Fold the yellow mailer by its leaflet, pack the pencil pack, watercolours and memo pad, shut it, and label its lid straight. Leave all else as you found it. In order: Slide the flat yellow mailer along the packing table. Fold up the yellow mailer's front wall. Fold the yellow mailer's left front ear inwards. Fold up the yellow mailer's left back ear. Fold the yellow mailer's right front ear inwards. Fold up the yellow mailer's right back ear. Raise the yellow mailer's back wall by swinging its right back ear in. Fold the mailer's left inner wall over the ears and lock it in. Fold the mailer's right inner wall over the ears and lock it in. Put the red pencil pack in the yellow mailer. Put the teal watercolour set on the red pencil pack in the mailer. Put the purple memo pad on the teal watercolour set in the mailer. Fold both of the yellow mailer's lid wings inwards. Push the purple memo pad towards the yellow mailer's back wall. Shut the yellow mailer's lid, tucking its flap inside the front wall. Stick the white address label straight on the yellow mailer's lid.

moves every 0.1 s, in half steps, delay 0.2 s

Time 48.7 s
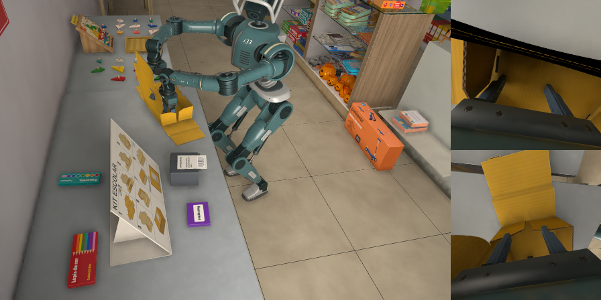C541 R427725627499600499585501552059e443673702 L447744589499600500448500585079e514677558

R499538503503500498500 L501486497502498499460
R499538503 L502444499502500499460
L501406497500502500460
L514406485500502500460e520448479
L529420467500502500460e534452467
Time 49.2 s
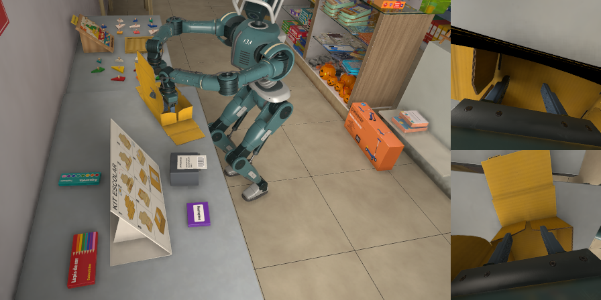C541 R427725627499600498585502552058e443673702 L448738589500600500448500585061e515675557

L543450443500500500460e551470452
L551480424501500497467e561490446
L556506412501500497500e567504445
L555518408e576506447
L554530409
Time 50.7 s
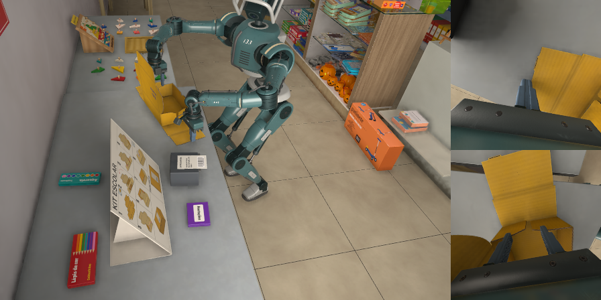C541 R427725627498600498585502552058e443673702 L481742541500600500449500586000e554675533

hold
L492508507
L489506513
L487506517
L488506511
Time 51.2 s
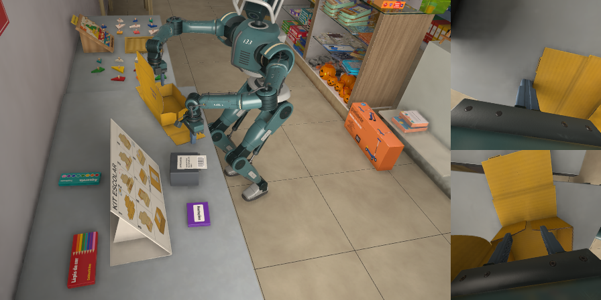C541 R427725627498600498585502552058e443673702 L481744540500600500449500586000e553676533

hold
hold
L492502507504500502500
L493498504508500507500
L493488504518500511500
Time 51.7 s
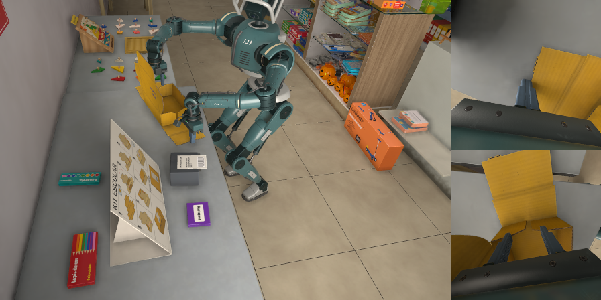C541 R427725627498600498585502552058e443673702 L480744542501600499449501586000e552676533

L493480504527500514500
L492478507532502519500
L491480508534502519500
L492480509534500519500
L490480510533500518500
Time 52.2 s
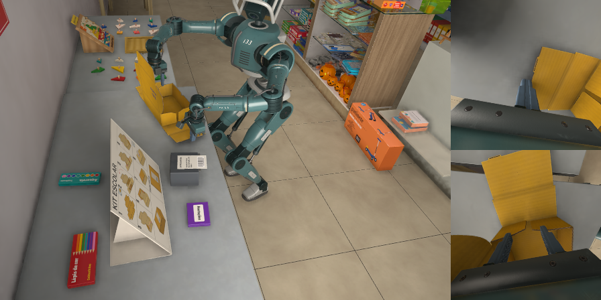C541 R427725627498600498585502552058e443673702 L480740542489598519450478584000e559677532

L489480513532500519500
L488476516532500519500e517504497
L484468521527500514500
L481458527519502510500
L474452536511500507500
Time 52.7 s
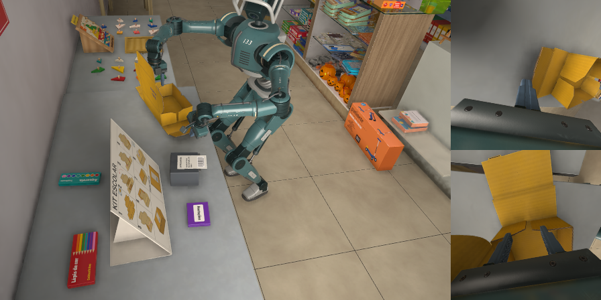C541 R427725627498600498585502552058e443673702 L479734544473585545456448573000e566679531

L471448545
L468448549504500502500
L466454552
L465466555495500496500
L463478556488500491500
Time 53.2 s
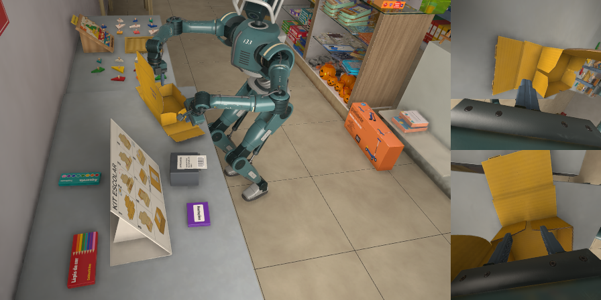C541 R427725627498600498585502552058e443673702 L473721554469580551459440569000e565677531

Re500516496 L465490555475500485500e435466515
L467500551464500477500e423456524
L471504545458500476500e417452532
L475506533458500476500e416458539
L481504523465500479500
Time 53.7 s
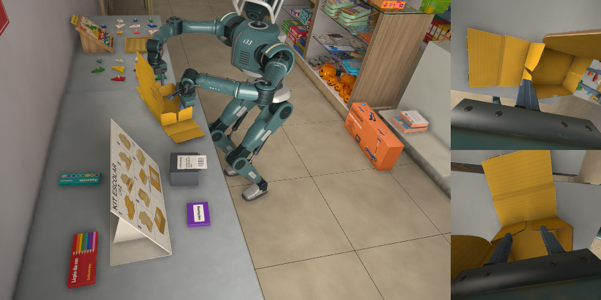C541 R427725627498600498585502552058e443674702 L465716568481593532452463580000e550670534

L487504517475500485500
L492504507486500492500
L496504500
hold
hold
